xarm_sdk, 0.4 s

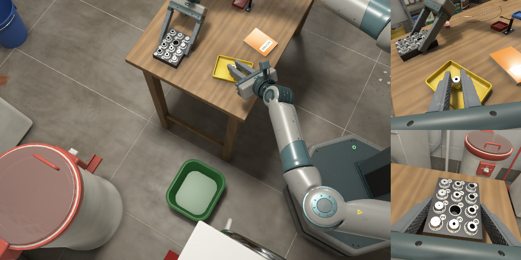R 678 -649 20, 55 56 -62, 71 -70 0, 100. L 499 -494 44, 23 -81 -54, -96 -28 0, 20. Camera 761 63 1136, -6 -32 -95, -96 26 -3
right.set_servo_cartesian([677.6, -649.2, 19.8, 179.9, -52.0, 45.6])
right.set_gripper_position(664)
left.set_servo_cartesian([499.0, -494.2, 43.5, -180.0, -57.2, -73.9])
left.set_gripper_position(132)

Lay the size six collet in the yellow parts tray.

right.set_servo_cartesian([677.9, -648.8, 20.0, 180.1, -52.0, 45.5])
right.set_gripper_position(797)
left.set_servo_cartesian([498.5, -494.2, 42.2, -180.1, -57.1, -73.8])
left.set_gripper_position(265)
